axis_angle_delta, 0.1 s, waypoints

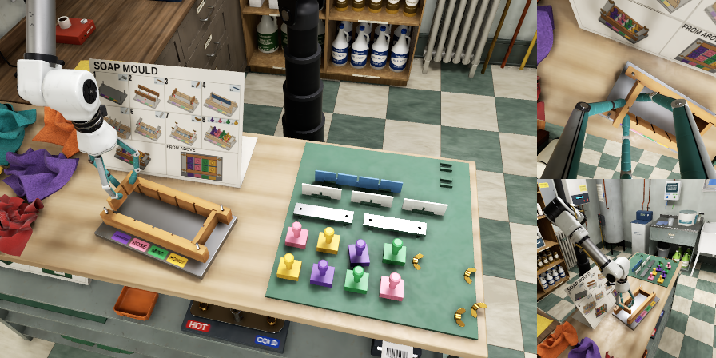R 119 -737 105, 0 0 -100, 91 40 0, 27, tips 0 -8 200, 23 12 200, -23 12 200. Base. Camera 899 -878 914, -51 39 -76, 66 75 -6

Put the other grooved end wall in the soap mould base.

position: 0.1 0.1 -0.2; rotation: -0.09 -0.01 1.00 0.8; gripper: 1.4; thumb: 0.0 1.2 -0.4; index: -0.2 -0.8 -0.1; middle: 0.2 -0.9 -0.2
base: 0.0 0.0 0.0
